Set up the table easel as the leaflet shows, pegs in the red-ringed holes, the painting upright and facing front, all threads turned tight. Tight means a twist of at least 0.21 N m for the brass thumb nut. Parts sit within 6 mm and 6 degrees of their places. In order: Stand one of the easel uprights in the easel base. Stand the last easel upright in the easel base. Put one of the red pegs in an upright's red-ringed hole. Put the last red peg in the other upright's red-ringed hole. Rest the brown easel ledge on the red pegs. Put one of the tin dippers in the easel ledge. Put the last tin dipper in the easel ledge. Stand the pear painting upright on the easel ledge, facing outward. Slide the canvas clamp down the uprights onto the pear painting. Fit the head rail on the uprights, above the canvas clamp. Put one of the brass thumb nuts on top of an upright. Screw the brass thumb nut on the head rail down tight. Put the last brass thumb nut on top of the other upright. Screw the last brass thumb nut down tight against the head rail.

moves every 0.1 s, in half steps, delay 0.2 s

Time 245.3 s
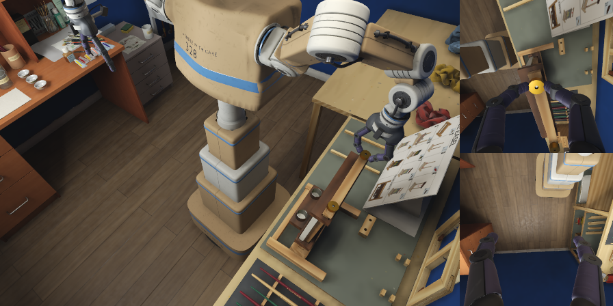C552 R388641461500600500573500432126t500426646i500574647e386572516 L585677382490599508546512412021t500519645i500482645e544580376

L500496504487616509500
L500496504487614509500
L500496504489616509500
L500496504489618509500
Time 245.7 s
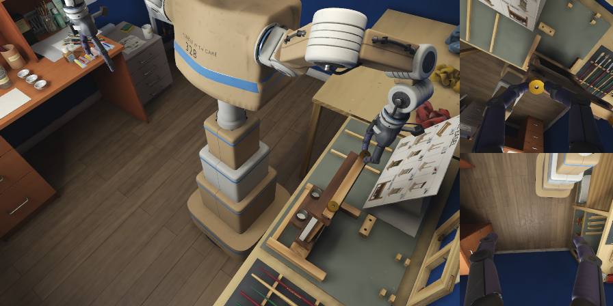C552 R388641461500600500573500432126t500426646i500574647e386572516 L585677382490599507467504406021t500520645i500482645e543582375

L500496504487618509500
L500496504487616509500
L500496504489616509500e497508494
L500496504489618509500
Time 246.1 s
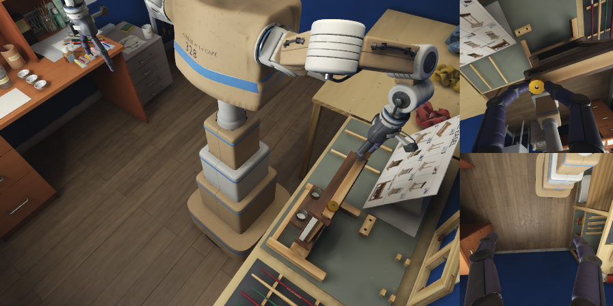C552 R388641461500600500573500432126t500426646i500574647e386572516 L585677382490599507408494461021t500520645i500482645e543585372

L500496504487616509500
L500496504489610509500
L500496504492570505500
L500496504496528502500
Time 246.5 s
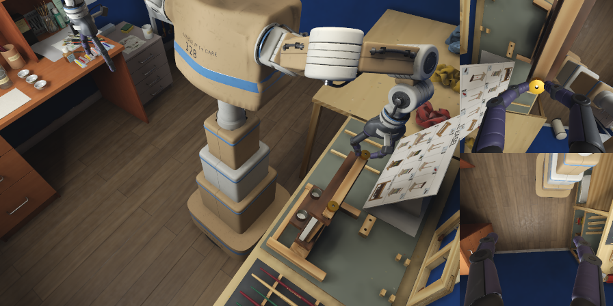C552 R388641461500600500573500432126t500426646i500574647e386572516 L585677382490599507410488541021t500520645i500482645e542587371

hold
hold
Lt500491497i500512496
Lt500497499i500504499
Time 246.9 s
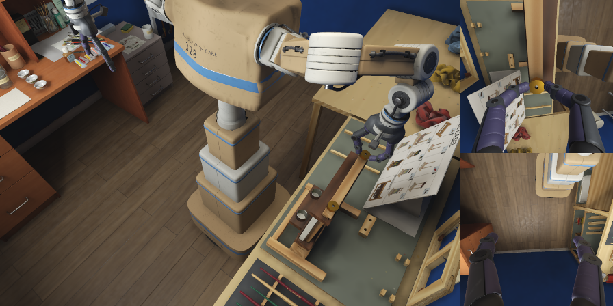C552 R388641461500600500573500432126t500426646i500574647e386572516 L585677382490599507421487560021t500519645i500482645e543587371

L500496504500492498500t500501500i500499500
L500496504502478498500t500503500i500497500
L500498504506442495500t500505500i500496500
L500498504509404493500
L500498504511384491500t500502500e499484512
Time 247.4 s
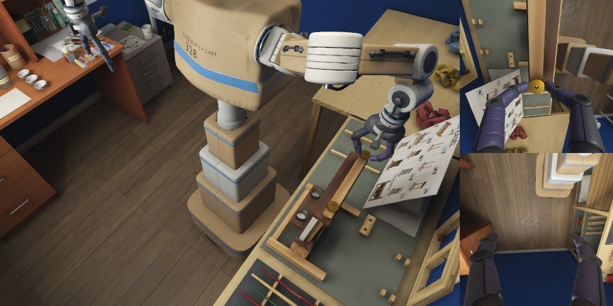C552 R388641461500600500573500432126t500426646i500574647e386572516 L585677382490599507414488550026t500522645i500479646e542587371

L500496504513376491500t500501500i500497500
L498496504513376491500t500501500
L500496504511378491500i500497501
L500498502511378491500t500501501
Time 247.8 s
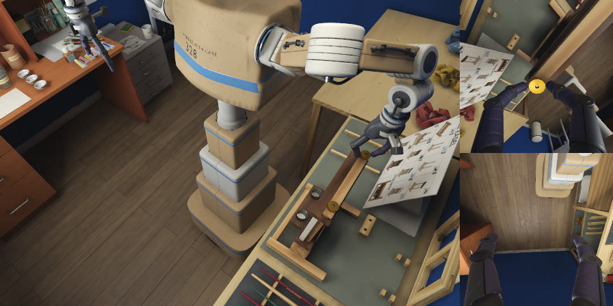C552 R388642461500600500573500432126t500426646i500574647e386572516 L586677383490599508405493471032t500525645i500476646e543584373

L500498502513376491500
L500496504513378491500
L498496504511376491500e499482512
L498496504511376489500
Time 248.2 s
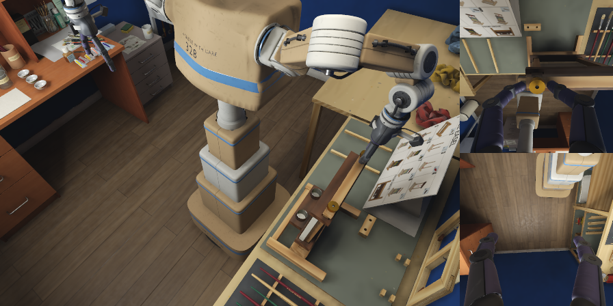C552 R388641461500600500573500432126t500426646i500574647e386572516 L586677382490599508460503408036t500526646i500474647e543582375

L498498502513376491500
L500498502513378491500t500501500
L500498502513376491500
L500496504513378491500e502484516
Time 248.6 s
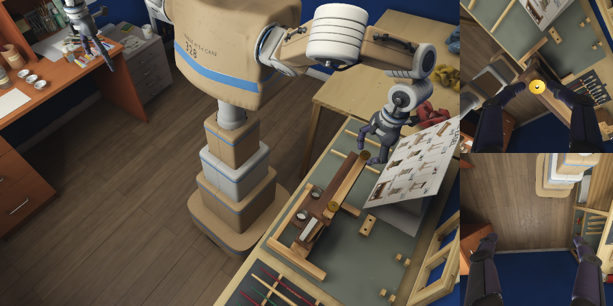C552 R388642461500600500573500432126t500426646i500574647e386572516 L585677382490599508545511411036t500526646i500474647e544579377

L500496504511380491500
L500496504511378491500
L500496504511376491500
L500498502513378491500
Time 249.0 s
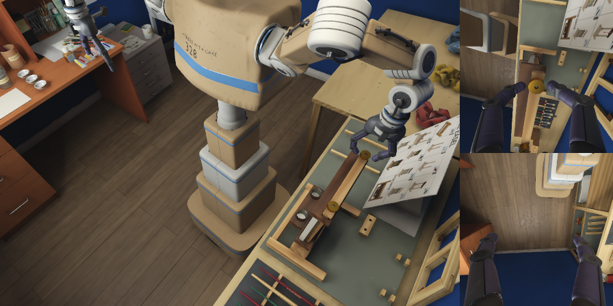C552 R388641461500600500573500432126t500426646i500574647e386572516 L585677382490599507597511478037t500527646i500474647e545576380

L500498502513378491500
L500498502513376491500
L500496504511378491500e506486516
L500496504511378491500
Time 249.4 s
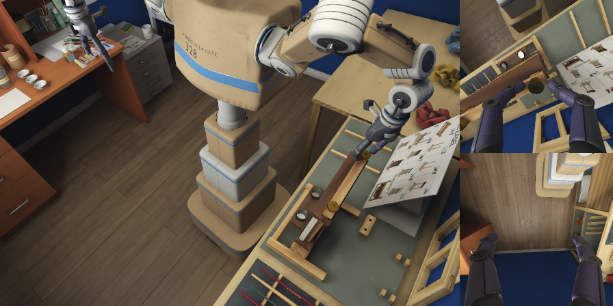C552 R388641461500600500573500432126t500426646i500574647e386572516 L585677382490599508585505552037t500527646i500474647e545575381

L500496504511376491500
L500498502513378491500
L500498502511388491500
L500498502507424493500
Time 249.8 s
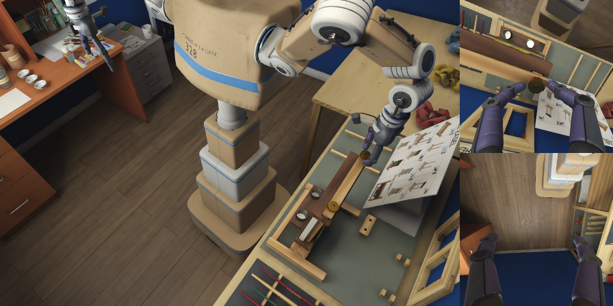C552 R388641461500600500573500432126t500426646i500574647e386572516 L586677382490599507515494599037t500527646i500474647e547572384

hold
L500496504500494500500
hold
hold
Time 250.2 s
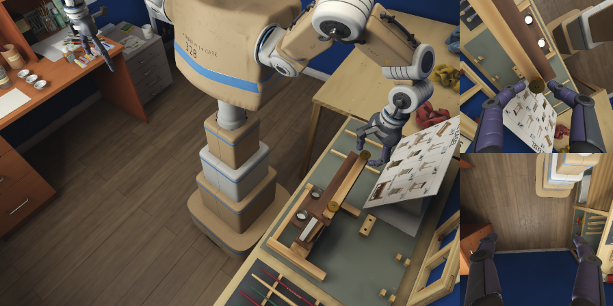C552 R388642461500600500573500432126t500426646i500574647e386572516 L585677382490599508462489592037t500527646i500474647e547571385

L498498504498524502500t500494500i500505500e500498502
L498498504496544504500
L498496504496534502500t500494500i500505500
L500496504t500498499i500502499
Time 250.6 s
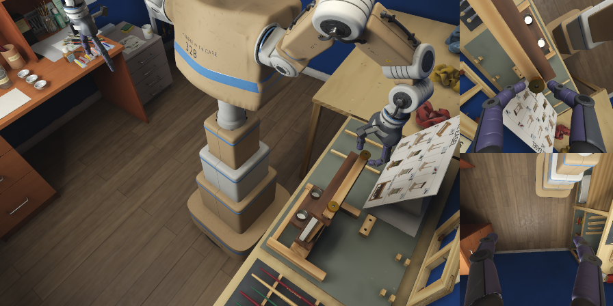C552 R388641461500600500573500432126t500426646i500574647e386572516 L585677382490599508471490595032t500525646i500476647e548571386

Lt500495498i500508498
L500498504498508500500t500499500i500501500
L500498504494544505500t500494499i500508498
L500496504491586507500t500490497i500514495
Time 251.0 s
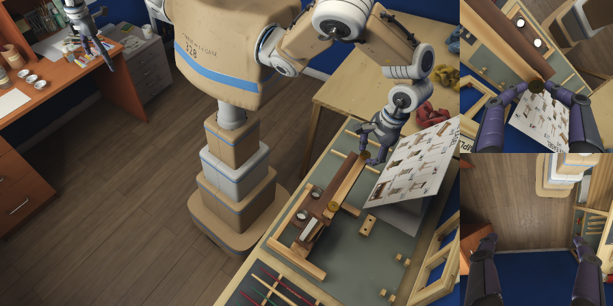C552 R388641461500600500573500432126t500426646i500574647e386572516 L585677382490599508481491598024t500520645i500480646e547571385

L500496504489608507500t500487495i500519492
L498496504489614507500i500518493
L498496504489612509500
L498496504489612509500
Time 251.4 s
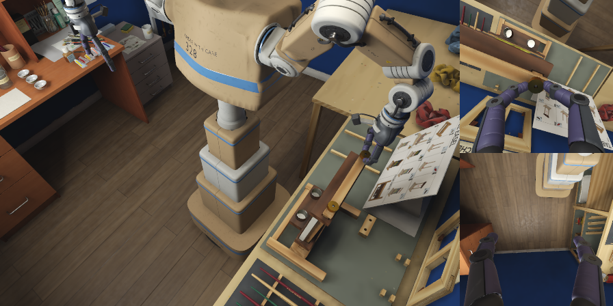C552 R388641461500600500573500432126t500426646i500574647e386572516 L585677382490599507531496595021t500518646i500481646e547573384

L500496504489614509500t500488496e495506490
L500496504489614507500i500519493
L501496506489614507500
L501496506489614509500
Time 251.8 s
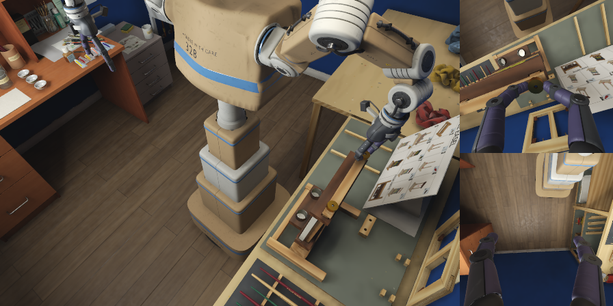C552 R388641461500600500573500432126t500426646i500574647e386572516 L585677382490599508593507535021t500518645i500481646e545575381

L501496506489612509500t500490496i500517494
L501496506487614509500t500491497i500515495
L501496506487614507500i500514495e495508492
L501496506489614507500t500492497i500513496
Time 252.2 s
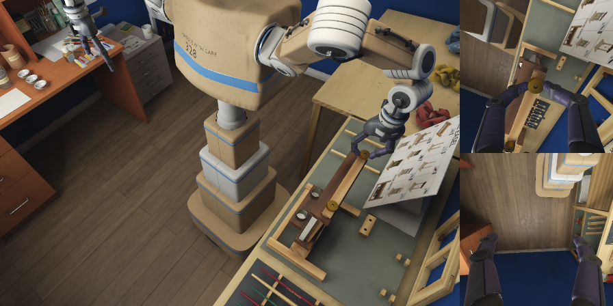C552 R388642461500600500573500432126t500426646i500574647e386572516 L585677383490599508589512456021t500518646i500481646e544578378

L501496506489612507500
L503496506489608507500t500492497i500512496
L503498506492570505500t500492497i500511496
Li500510497
